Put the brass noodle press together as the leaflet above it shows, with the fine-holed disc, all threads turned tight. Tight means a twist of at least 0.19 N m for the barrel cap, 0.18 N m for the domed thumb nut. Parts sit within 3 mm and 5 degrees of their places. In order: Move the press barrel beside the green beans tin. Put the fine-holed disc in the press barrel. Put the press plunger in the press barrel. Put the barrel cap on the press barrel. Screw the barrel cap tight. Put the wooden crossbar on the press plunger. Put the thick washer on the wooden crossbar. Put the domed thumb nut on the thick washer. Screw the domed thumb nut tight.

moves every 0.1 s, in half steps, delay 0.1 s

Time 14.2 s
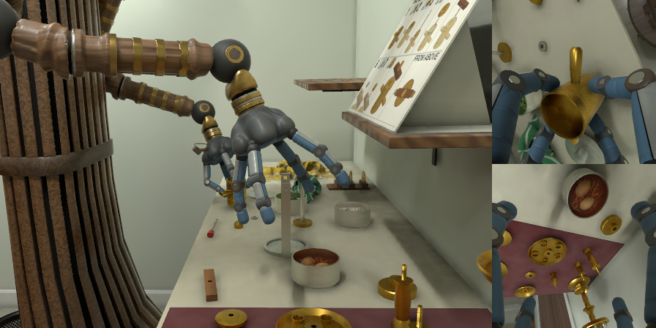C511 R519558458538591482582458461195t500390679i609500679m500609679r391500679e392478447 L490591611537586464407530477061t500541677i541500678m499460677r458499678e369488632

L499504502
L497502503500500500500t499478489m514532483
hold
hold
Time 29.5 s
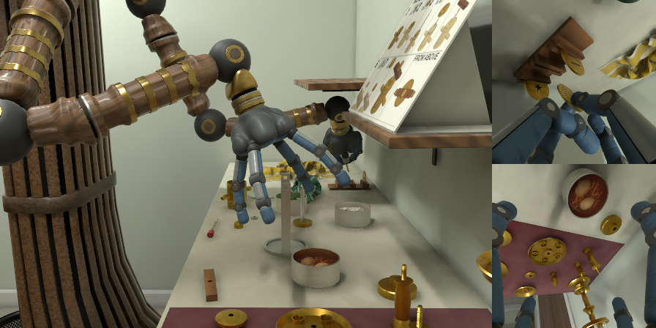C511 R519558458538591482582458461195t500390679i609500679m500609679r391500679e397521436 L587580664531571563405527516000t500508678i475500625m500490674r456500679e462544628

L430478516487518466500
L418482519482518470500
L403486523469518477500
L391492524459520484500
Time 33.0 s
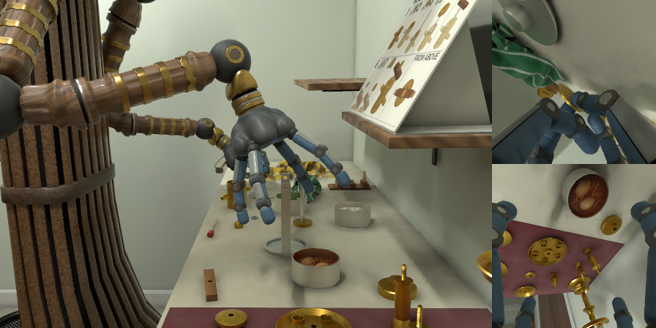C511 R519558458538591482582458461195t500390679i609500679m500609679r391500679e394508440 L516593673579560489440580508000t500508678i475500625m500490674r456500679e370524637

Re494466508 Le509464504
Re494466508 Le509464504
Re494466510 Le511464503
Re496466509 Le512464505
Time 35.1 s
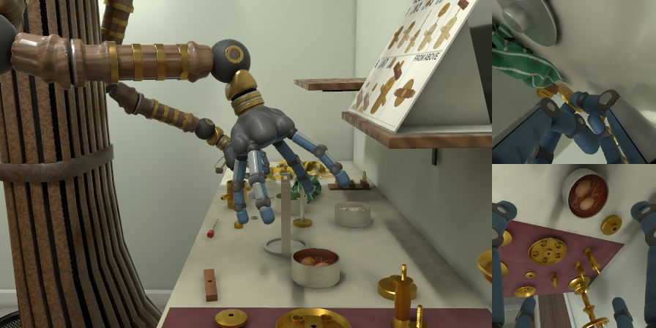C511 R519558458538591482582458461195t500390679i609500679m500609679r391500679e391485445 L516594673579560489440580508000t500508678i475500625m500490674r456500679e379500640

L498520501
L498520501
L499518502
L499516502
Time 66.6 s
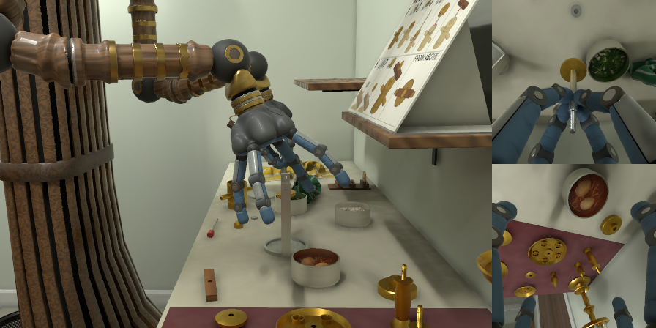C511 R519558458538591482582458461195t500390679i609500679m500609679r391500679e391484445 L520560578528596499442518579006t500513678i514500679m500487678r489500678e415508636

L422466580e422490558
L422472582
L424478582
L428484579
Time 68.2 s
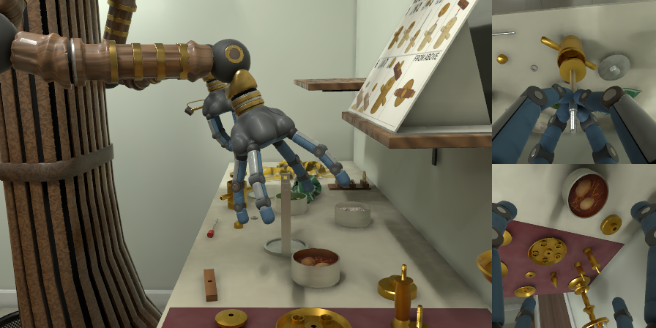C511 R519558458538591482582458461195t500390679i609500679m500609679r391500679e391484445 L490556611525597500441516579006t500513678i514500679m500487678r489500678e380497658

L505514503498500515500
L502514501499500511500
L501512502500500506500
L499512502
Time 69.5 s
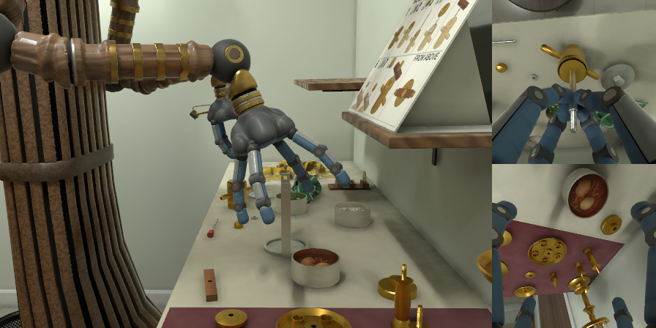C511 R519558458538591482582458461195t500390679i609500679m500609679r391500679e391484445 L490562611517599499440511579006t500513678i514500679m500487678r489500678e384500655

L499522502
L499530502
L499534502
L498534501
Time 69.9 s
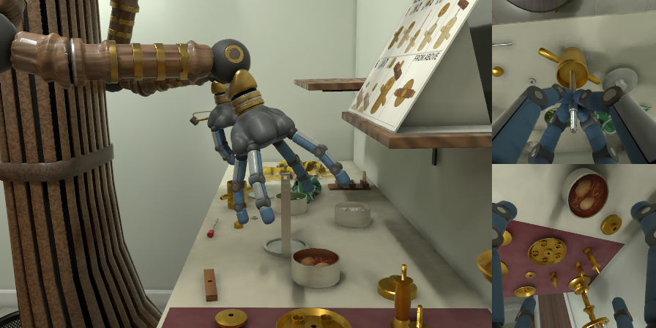C511 R519558458538591482582458461195t500390679i609500679m500609679r391500679e391484445 L490569611517599499440511579006t500513678i514500679m500487678r489500678e384499655

L496532501
L497528503
L499524502
L499520502
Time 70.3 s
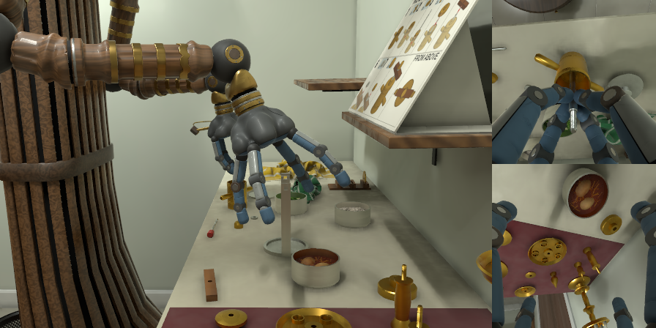C511 R519558458538591482582458461195t500390679i609500679m500609679r391500679e391484445 L490576611517599499440511579006t500513678i514500679m500487678r489500678e384500655

L499516502
L499510502
L499506502t501486491r521499486
L498504501
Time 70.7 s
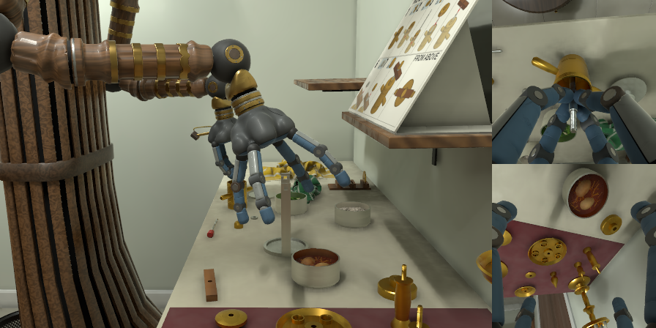C511 R519558458538591482582458461195t500390679i609500679m500609679r391500679e391484445 L490579611517599499440511579006t500513678i514500679m500487678r489500678e384500655

hold
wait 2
L499500502t501493496i488500494m500511494r511500494
Lt500500501i499500500m500501500r501500500
Lt500501500i501500500m500499500r499500500
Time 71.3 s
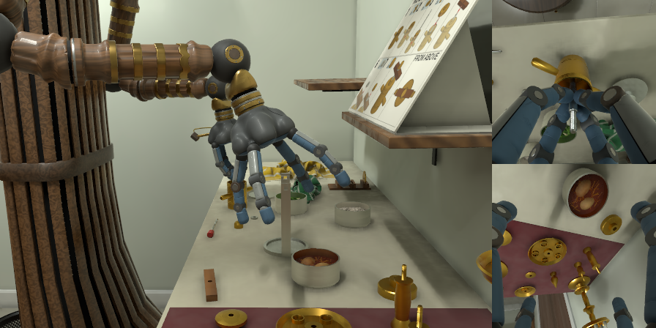C511 R519558458538591482582458461195t500390679i609500679m500609679r391500679e391484445 L490579611517599499440511579007t500513679i515500679m500486679r488500679e384500655

Lt500501499i502500499m500498499r499500499
Lt500502499i502500499m500498499r498500499
L499500502t500503499i502500499m500498499r498500499
Lt500509500i508500500m500492500r489500500
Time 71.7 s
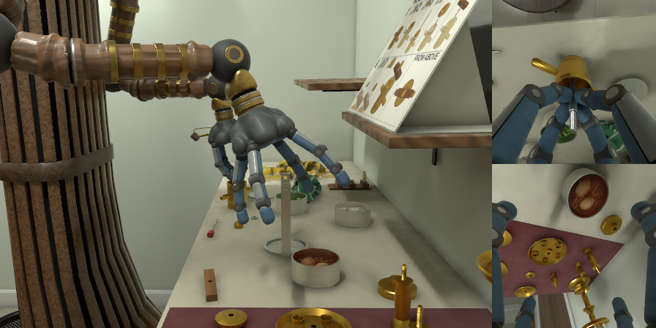C511 R519558458538591482582458461195t500390679i609500679m500609679r391500679e391484445 L490579611517599499440511579012t500516678i517500678m500484678r486500678e384500655

Lt500514500i513500500m500487500r485500500
Lt500514501i513500501m500486501r484500501
hold
hold
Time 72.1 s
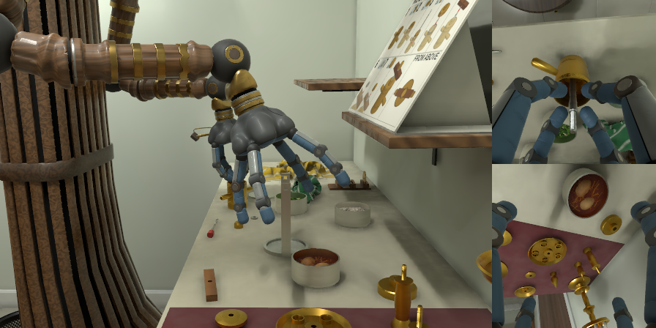C511 R519558458538591482582458461195t500390679i609500679m500609679r391500679e391484445 L490579611517599499440511579041t500531679i530500679m500471678r470500679e384500655

hold
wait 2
L499498502
L499496502
L499488502
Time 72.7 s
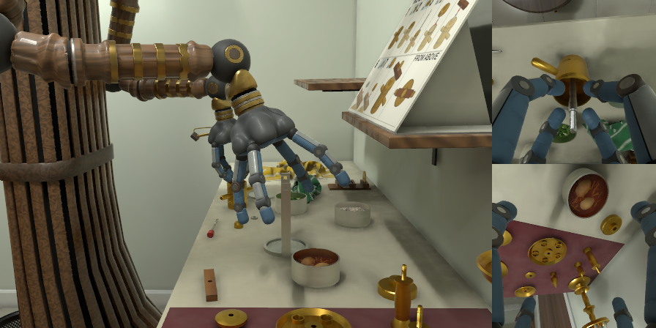C511 R519558458538591482582458461195t500390679i609500679m500609679r391500679e391484445 L490579611517599499440511579043t500532679i531500679m500469679r468500679e384500655

L499476502
L499462502
L497446503
L496444501
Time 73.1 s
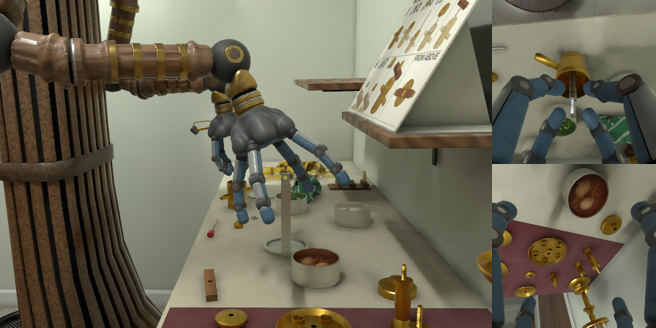C511 R519558458538591482582458461195t500390679i609500679m500609679r391500679e391484445 L490571611517599499440511579044t500532679i531500679m500469679r468500679e384499655

L498454501
L501470502
hold
L499498502
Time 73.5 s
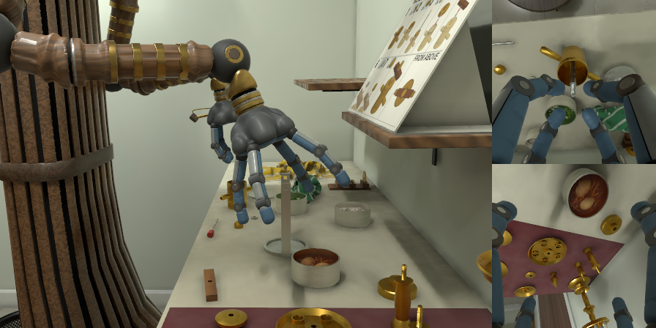C511 R519558458538591482582458461195t500390679i609500679m500609679r391500679e391484445 L490564611517599499440511579044t500532679i531500679m500469679r468500679e384499655

hold
hold
Re499508513
Re492524533 L499498502
Re488534551
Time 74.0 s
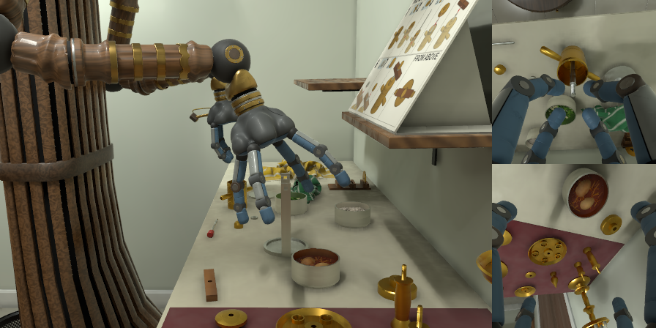C511 R519558458538591482582458461195t500390679i609500679m500609679r391500679e390487449 L490564611517599499440511579044t500532679i531500679m500469679r468500679e384499655

Re490534556
Re492532556
Re494532557
Re496530557
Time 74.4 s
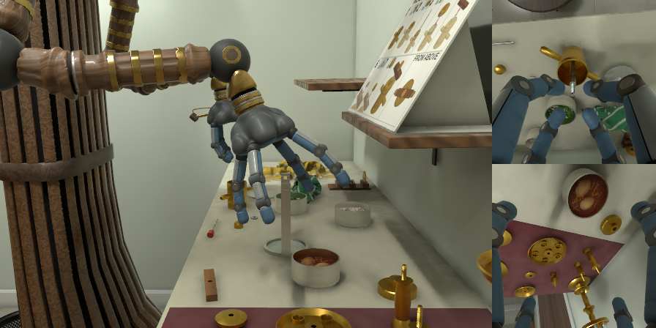C511 R519558458538591482582458461195t500390679i609500679m500609679r391500679e388494461 L490564611517599499440511579044t500532679i531500679m500469679r468500679e384500655

Re498528556
Re501526558
Re503524557
Re504520555
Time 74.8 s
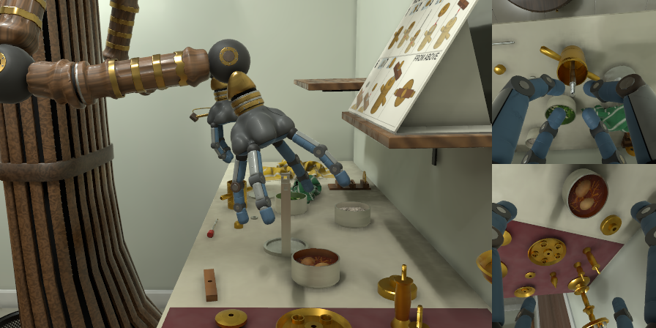C511 R519558458538591482582458461195t500390679i609500679m500609679r391500679e388499473 L490564611517599499440511579044t500532679i531500679m500469679r468500679e384500655

Re505520552
Re507518550
Re508516547
Re510512545
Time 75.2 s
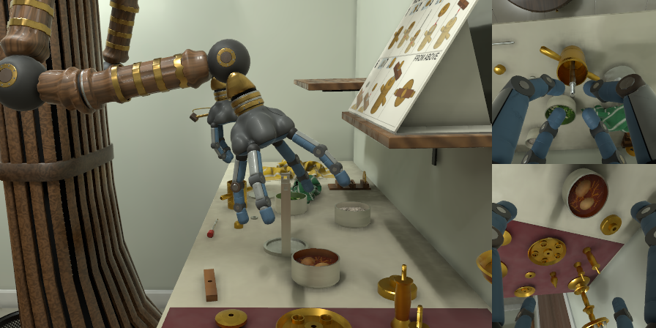C511 R519558458538590482582457461195t500390679i609500679m500609679r391500679e389503484 L490564611517599499440511579044t500532679i531500679m500469679r468500679e384500655

Re509512543
Re510510539
Re510510537
Re511508534
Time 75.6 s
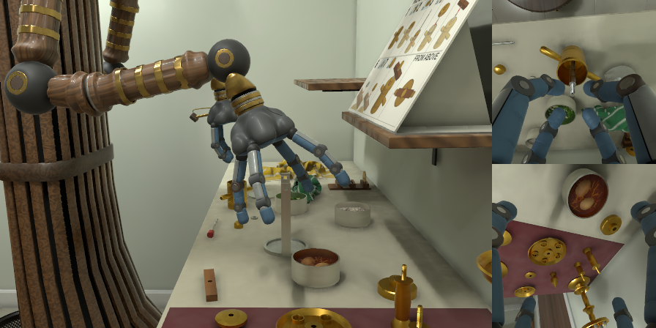C511 R519558458538591482582457461195t500390679i609500679m500609679r391500679e390505492 L490564611517599499440511579044t500532679i531500679m500469679r468500679e384500655

Re511506532
Re510506530
Re509506527
Re510504524
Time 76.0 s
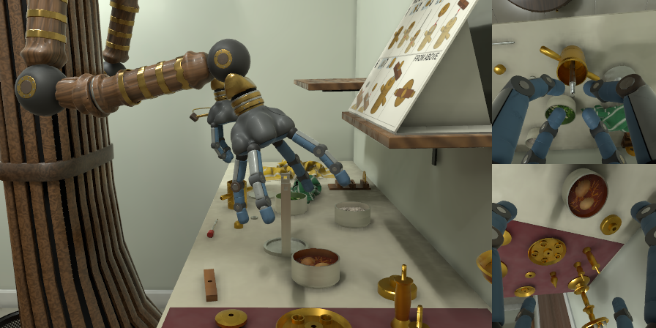C511 R519558458538591482582457461195t500390679i609500679m500609679r391500679e392507499 L490564611517599499440511579044t500532679i531500679m500469679r468500679e384500655

Re510502522
Re508502521
hold
hold
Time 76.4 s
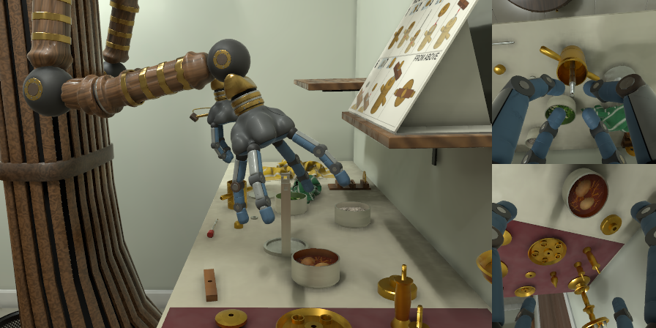C511 R519558458538591482582457461195t500390679i609500679m500609679r391500679e393507503 L490564611517599499440511579044t500532679i531500679m500469679r468500679e384499655

hold
hold
Rt500500499i497500500m500497500r503500500
Rt500520506i480500506m500480506r520500506
Rt500531508i480500505m500480505r520500505
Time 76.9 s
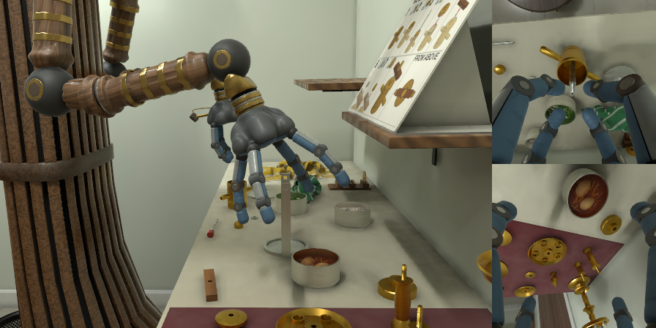C511 R519558458538591482582458461191t500394680i604500680m500604680r396500680e393507503 L490564611517599499440511579044t500532679i531500679m500469679r468500679e384499655

Rt500531507i480500504m500480504r520500504
Rt500531504i480500503m500480503r520500503
Rt500531501i480500502m500480502r520500502
Rt500526499i480500501m500480501r520500501
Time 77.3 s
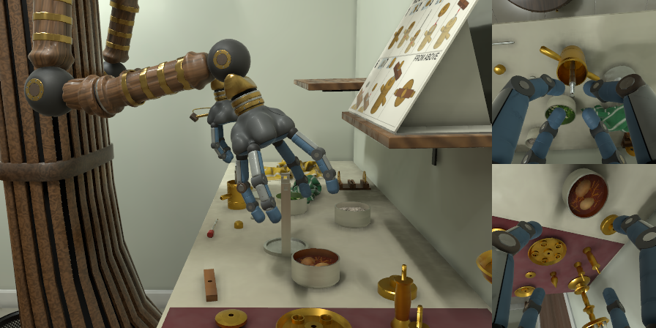C511 R519558458538591482582458461122t500437688i578500685m500578685r422500685e393507503 L490564611517599499440511579044t500532679i531500679m500469679r468500679e384499655

Rt500517497i480500500m500480500r520500500
Rt500512496i483500499m500480499r520500499
Rt500511495i487500498m500480498r520500498
Rt500511494i491500498m500481497r519500497
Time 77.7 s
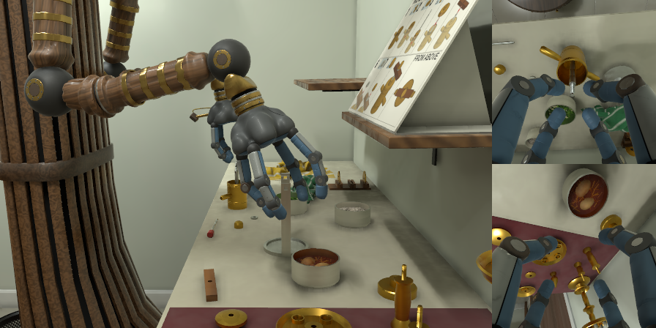C511 R519558458538591482582458461077t500458683i557500685m500554685r446500685e393507503 L490564611517599499440511579044t500532679i531500679m500469679r468500679e384499655

Ri494500497m500484496r519500495
R500500500i494500497m500488496r519500494
R509504502503506497500t500501499i495500497m500491496r518500494 L498494507
R521512501511512493500i494500497r518500493 L496486516
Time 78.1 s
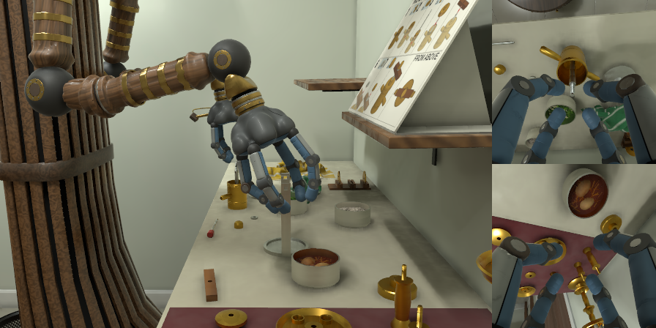C511 R520558458539590482581457459053t500465679i549500681m500537680r468500679e394507503 L490563611517599499440511579044t500532679i531500679m500469679r468500679e384499655

R542524501517518487500r517500492 L496478532503500497500
R561534503525526483500r517500491 L497474552505498497500e486492518
R580542504534532479500r516500490 L502474578505498497500
R592550505539536475500r515500489 L507478597507498496500
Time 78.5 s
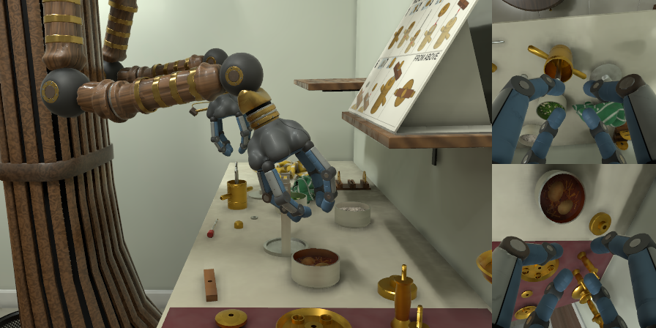C511 R533566459546588491566459437050t500465679i545500679m500535679r489500669e405508506 L490558623519598502439510579044t500532679i531500679m500469679r468500679e380497658

R596552504541538477500r515500489 L512486610509498496500
R595552500544538478500r514500488 L518496617509498496500
R592552497544536480500r513500487 L521504621509500496500
R583550493545534482500r512500487 L523510620509500496500
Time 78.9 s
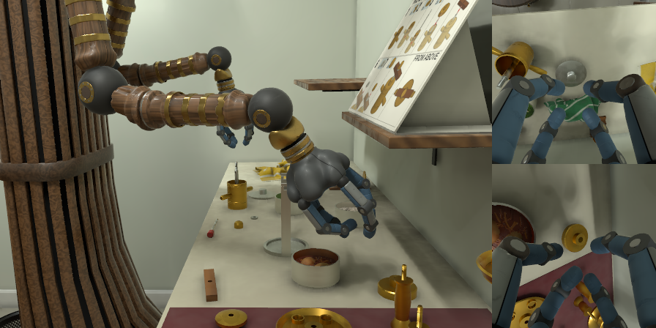C511 R555578459559581504539476411050t500465679i545500679m500535679r506500654e425506509 L495557648522597508439507579044t500532679i532500679m500469679r468500679e377496660

R570546492540528485500r511500486 L525512618509498494500
R555544490532522489500r510500486 L524512616509498494500
R537534490523516492500r510500486 L521510604507498496500
R521524492513510495500r509500485 L519506588507498496500
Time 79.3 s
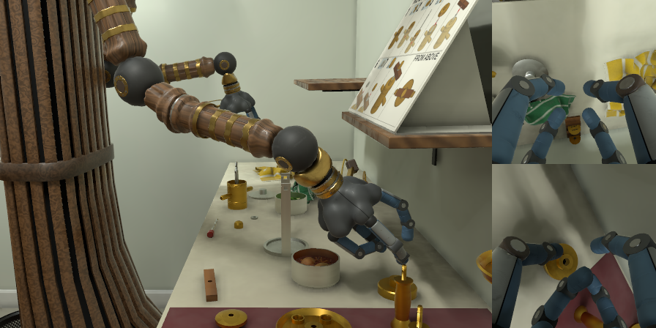C511 R569587458567573513522498402050t500465679i545500679m500535679r519500638e442502508 L501560673525596513439505579044t500532679i532500679m500469679r468500679e379496661

R509516496r506500488 L512502563
R501510498 L506500540505498497500
L503500518
R498500501500500500500
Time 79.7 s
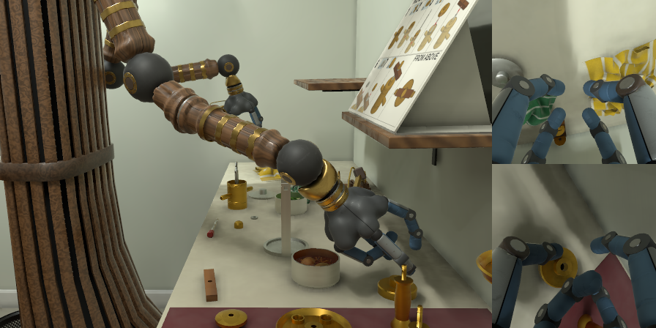C511 R570590457568572513520500402050t500465679i545500679m500535679r525500626e445501507 L503560684526595516438504578044t500532679i532500679m500469679r468500679e381497661

L498498499
hold
hold
hold
R498498499 L498500499
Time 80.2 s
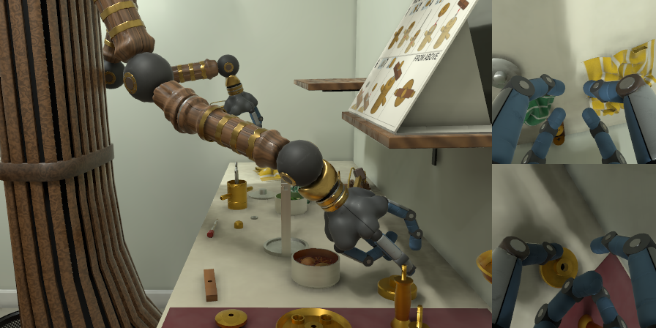C511 R570590457568572513520500402050t500465679i545500679m500535679r525500626e445501507 L503560683526595516438504578044t500532679i532500679m500469679r468500679e381497661

R497498497
hold
L498498499
hold
hold
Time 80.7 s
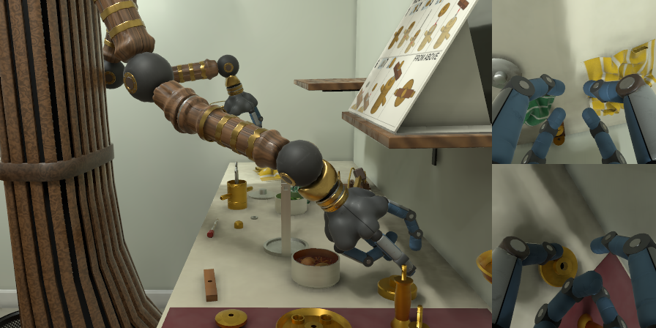C511 R570590457568572513520500402050t500465679i545500679m500535679r525500626e445501507 L503560683526595516438504578044t500532679i532500679m500469679r468500679e381497661

R498506501
R498514501
R498524501502500499500
R498532499
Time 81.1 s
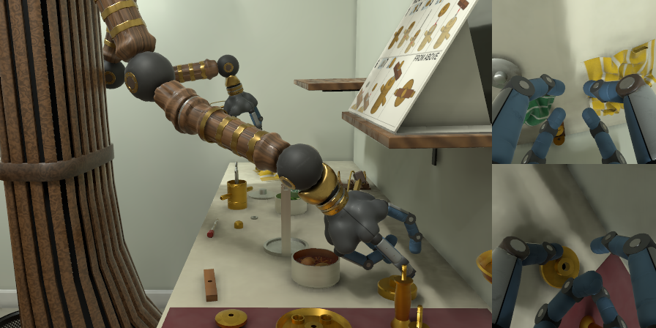C511 R570593457568572514520500402050t500465679i545500679m500535679r525500626e447500506 L503560683526595516438504578044t500532679i532500679m500469679r468500679e381497661

R496530499
R498522501
R498514499
R498508499
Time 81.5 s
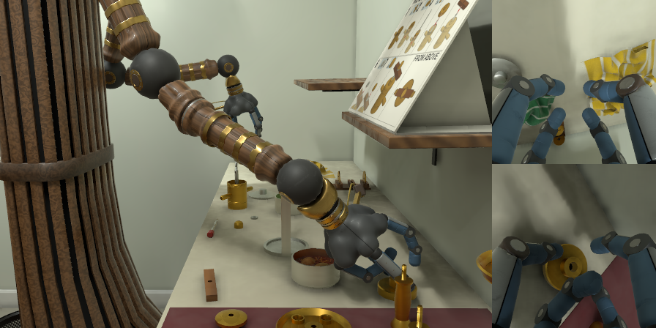C511 R570599457568572514520500402050t500465679i545500679m501534679r525500626e450499504 L503560683526595516438504578044t500532679i532500679m500469679r468500679e381497661

hold
Rm498501501
Rt500501500m497502501
Rt500502500m496503502
Rt500504500m495503502
R498500501t500504499m494504502
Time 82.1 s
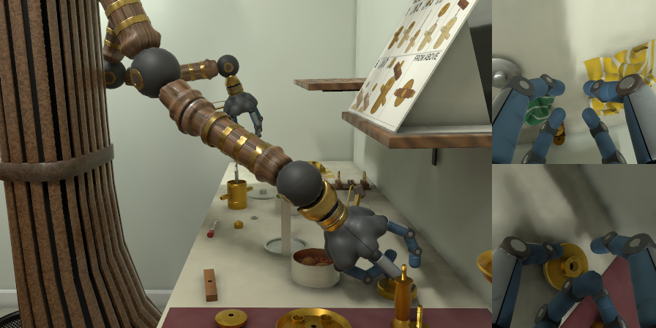C511 R570599457568572514520500402049t500466679i545500679m501534679r525500626e450498504 L503560683526595516438504578044t500532679i532500679m500469679r468500679e381497661

Rt500504498m493505502
hold
Rt500497501m500501500
R496502501m501501499
hold
Rt500497501m500502499
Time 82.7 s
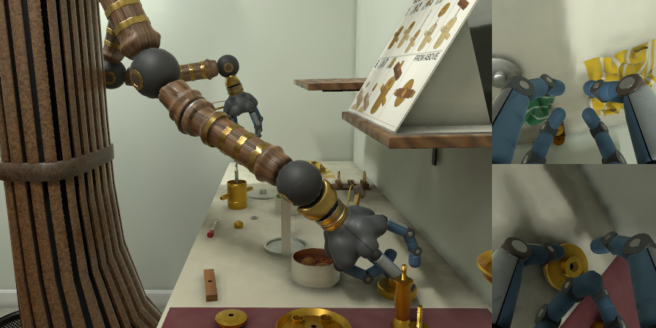C511 R570599457568572514520500402048t500467678i545500679m500535678r525500626e450499504 L503560683526595516438504578044t500532679i532500679m500469679r468500679e381497661

R498498501t500496501m500501500
Rt500495501m500500501
Rt500496500
Rt500500499m499499501
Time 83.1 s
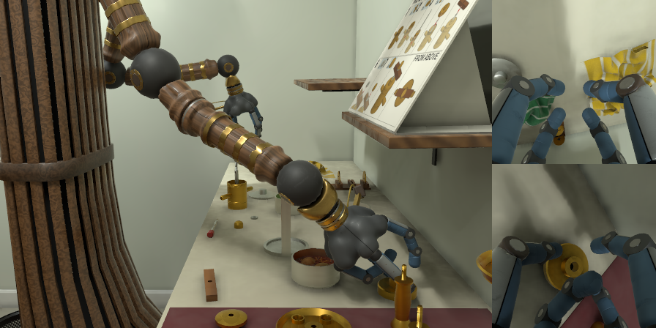C511 R570599457568572514520500402053t500463679i545500679m501536679r525500626e450499504 L503560683526595516438504578044t500532679i532500679m500469679r468500679e381497661

Rt500502500m499498500
Rt500505500m498501500
Rt500506502m499494500
Rt500508502m499494501
Rt500508501
